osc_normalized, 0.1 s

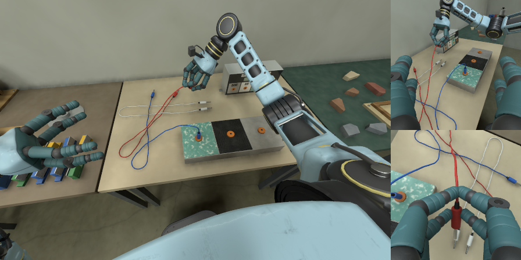R 566 -162 214, 3 61 -79, 98 13 14, 0, tips 19 -1 129, 19 8 130, -19 13 130, -19 -11 130. L 372 141 312, 30 -94 -16, -95 -30 -4, 112, tips 19 66 131, 19 -66 131, -19 -66 131, -19 66 131. Base. Camera 121 -25 562, 55 -20 -81, -34 -94 0

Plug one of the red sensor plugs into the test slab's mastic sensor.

[-0.020, -0.016, -0.003, 0.030, 0.004, -0.028, 0.99, 0.000, 0.000, 0.000, 0.000, 0.000, 0.000, 0.000, 0.000, 0.000, 0.000, 0.000, 0.000, 0.003, 0.001, -0.001, 0.000, 0.000, 0.000, -1.00, 0.000, 0.000, 0.000, 0.000, 0.000, 0.000, 0.000, 0.000, 0.000, 0.000, 0.000, 0.000, 0.000, 0.000, 0.000]
